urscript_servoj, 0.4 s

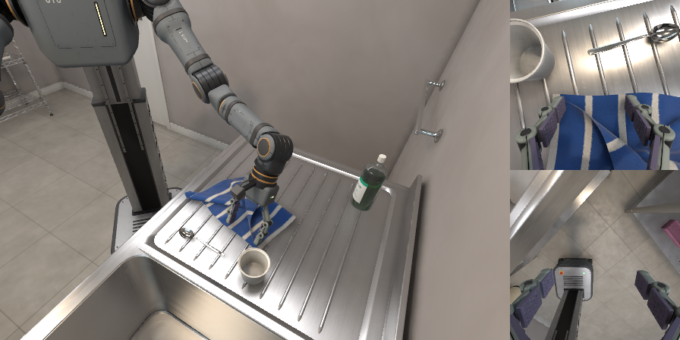R joints 56 0 59 0 -116 0, 642 -216 165, 0 0 -100, 0 -100 0, 106. L joints 46 22 44 39 -84 -74, 655 344 21, 24 -35 -91, -84 -55 -1, 83. Torso joints 794. Camera 1059 226 601, -71 24 -67, 28 96 5
servoj([0.9852, -0.0003, 1.0381, -0.0006, -2.0216, -0.0005]) # right
rq_move(0) # right
servoj([0.7953, 0.3860, 0.7673, 0.6853, -1.4609, -1.2884]) # left
rq_move(56) # left
set_torso([0.794])

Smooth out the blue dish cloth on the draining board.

servoj([0.9837, -0.0005, 1.0418, -0.0009, -2.0233, -0.0004]) # right
servoj([0.6989, 0.4115, 1.0178, 0.6913, -1.4562, -0.9660]) # left
rq_move(110) # left
